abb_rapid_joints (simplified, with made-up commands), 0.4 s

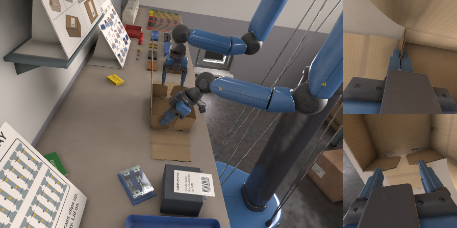R joints -8 2 97 0 -99 -82, 445 -166 91, -1 0 -100, 100 -1 -1, 76. L joints -27 -5 90 -17 -56 33, 487 69 49, 56 -1 -83, 0 -100 1, 7. Torso joints 798. Base. Camera 575 788 623, -13 -79 -59, -99 4 15
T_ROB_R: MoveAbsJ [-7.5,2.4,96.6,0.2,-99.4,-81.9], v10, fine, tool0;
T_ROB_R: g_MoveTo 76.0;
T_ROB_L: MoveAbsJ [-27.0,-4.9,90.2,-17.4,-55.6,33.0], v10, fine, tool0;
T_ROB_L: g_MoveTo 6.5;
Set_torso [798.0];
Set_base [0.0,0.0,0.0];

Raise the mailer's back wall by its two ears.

T_ROB_R: MoveAbsJ [-7.0,5.2,91.5,0.2,-96.9,-82.3], v60, fine, tool0;
T_ROB_R: g_MoveTo 75.7;
T_ROB_L: MoveAbsJ [-26.7,-4.2,88.7,-16.8,-55.5,32.3], v20, fine, tool0;
T_ROB_L: g_MoveTo 0.0;
